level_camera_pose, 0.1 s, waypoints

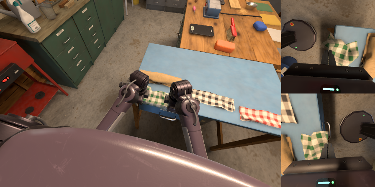R 163 589 262, 2 100 6, -27 6 -96, 2. L 0 589 310, 2 100 7, 27 -7 96, 2. Base. Camera 1517, 0 86 52, 100 0 0
R541647316502600506473506404002 L500647328502600507527493596002 B500500500

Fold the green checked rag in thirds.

R541646316502600506473506404000 L500646328502600508527492596000
